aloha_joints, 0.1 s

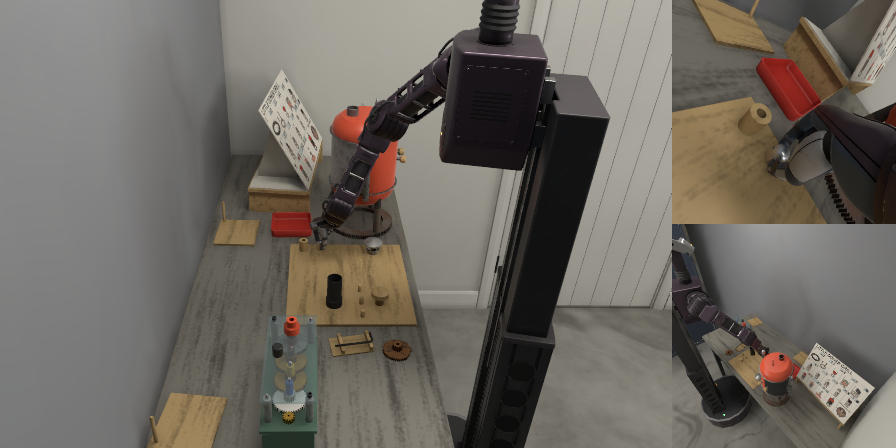R joints 44 29 -118 51 22 -46 140, 432 -306 25, -1 0 -100, 61 -79 0, 8, tips 13 26 104, 13 55 105, 6 37 57, -8 34 51, -17 33 46. Torso joints 919. Base. Camera 131 1104 983, 15 -84 -52, -98 -20 3
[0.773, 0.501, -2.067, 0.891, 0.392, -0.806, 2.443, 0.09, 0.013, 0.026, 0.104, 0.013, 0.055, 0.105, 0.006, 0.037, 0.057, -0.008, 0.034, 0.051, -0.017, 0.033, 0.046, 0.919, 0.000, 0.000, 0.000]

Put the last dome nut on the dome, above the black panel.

[0.775, 0.503, -2.067, 0.897, 0.392, -0.809, 2.444, 0.00, 0.014, 0.039, 0.100, 0.015, 0.043, 0.101, 0.006, 0.037, 0.055, -0.008, 0.034, 0.050, -0.017, 0.033, 0.045, 0.919, 0.000, 0.000, 0.000]
